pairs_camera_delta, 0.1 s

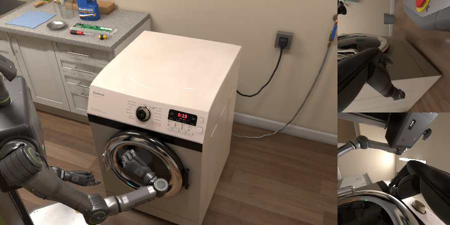R -216 234 1713, -38 -43 82, -70 -44 -56, 0, tips 17 49 147, 25 62 149, 5 60 148, -15 62 145, -33 64 130. L -497 436 2141, 46 10 88, -86 -19 47, 67, tips 18 2 148, 17 -114 149, 7 -52 88, -12 -48 79, -25 -47 71. Camera 1967, -3 -78 -62

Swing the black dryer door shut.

R: position x=+3 y=+11 z=-13 rotation rx=+0.2 ry=-0.3 rz=+0.0 grip=+1 thumb thumb_x=+0 thumb_y=+3 thumb_z=-1 index index_x=+0 index_y=-3 index_z=-1 middle middle_x=+0 middle_y=-1 middle_z=+0 ring ring_x=+0 ring_y=+1 ring_z=+0 little little_x=+0 little_y=+0 little_z=+0 | L: position x=+0 y=+0 z=+0 thumb thumb_x=+0 thumb_y=+1 thumb_z=+0 middle middle_x=+0 middle_y=+0 middle_z=+0 ring ring_x=+0 ring_y=+0 ring_z=+0 little little_x=+0 little_y=+0 little_z=+0
